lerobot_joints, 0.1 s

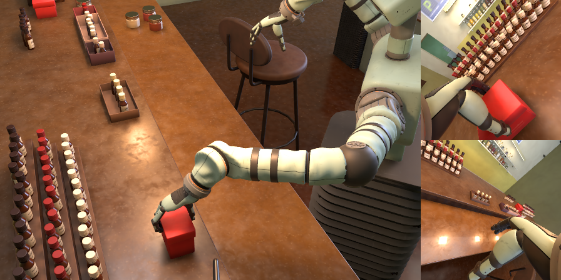R joints 133 34 -76 97 -124 112 -124, 398 75 358, 0 0 -100, 100 0 0, 81, tips 13 -10 103, 18 89 104, 3 90 105. L joints -35 107 30 80 101 -62 60, 421 669 178, 0 0 -100, -72 -70 0, 67, tips 12 2 105, 18 -78 105, 3 -78 105. Torso joints 268. Camera 85 1223 986, 31 -69 -65, -92 -40 0
{"right_j1.pos": 132.8, "right_j2.pos": 34.0, "right_j3.pos": -75.8, "right_j4.pos": 96.8, "right_j5.pos": -123.6, "right_j6.pos": 111.6, "right_j7.pos": -124.3, "right_grip.pos": 100, "right_thumb_x.pos": 12.6, "right_thumb_y.pos": -10.3, "right_thumb_z.pos": 103.3, "right_index_x.pos": 17.8, "right_index_y.pos": 89.0, "right_index_z.pos": 104.3, "right_middle_x.pos": 3.4, "right_middle_y.pos": 89.6, "right_middle_z.pos": 105.3, "left_j1.pos": -35.0, "left_j2.pos": 107.2, "left_j3.pos": 30.3, "left_j4.pos": 80.2, "left_j5.pos": 100.9, "left_j6.pos": -62.2, "left_j7.pos": 59.8, "left_grip.pos": 83, "left_thumb_x.pos": 12.5, "left_thumb_y.pos": 2.0, "left_thumb_z.pos": 104.6, "left_index_x.pos": 17.6, "left_index_y.pos": -77.7, "left_index_z.pos": 105.1, "left_middle_x.pos": 3.2, "left_middle_y.pos": -78.1, "left_middle_z.pos": 105.0, "t1.pos": 267.8}

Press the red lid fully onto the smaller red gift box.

{"right_j1.pos": 132.8, "right_j2.pos": 34.1, "right_j3.pos": -75.8, "right_j4.pos": 96.9, "right_j5.pos": -123.6, "right_j6.pos": 111.6, "right_j7.pos": -124.3, "right_grip.pos": 100, "right_thumb_x.pos": 12.6, "right_thumb_y.pos": -10.3, "right_thumb_z.pos": 103.3, "right_index_x.pos": 17.8, "right_index_y.pos": 89.0, "right_index_z.pos": 104.3, "right_middle_x.pos": 3.4, "right_middle_y.pos": 89.6, "right_middle_z.pos": 105.3, "left_j1.pos": -35.0, "left_j2.pos": 107.1, "left_j3.pos": 30.4, "left_j4.pos": 80.3, "left_j5.pos": 100.9, "left_j6.pos": -62.3, "left_j7.pos": 59.8, "left_grip.pos": 86, "left_thumb_x.pos": 12.5, "left_thumb_y.pos": 3.0, "left_thumb_z.pos": 104.6, "left_index_x.pos": 17.6, "left_index_y.pos": -79.6, "left_index_z.pos": 105.1, "left_middle_x.pos": 3.2, "left_middle_y.pos": -80.1, "left_middle_z.pos": 105.0, "t1.pos": 267.8}
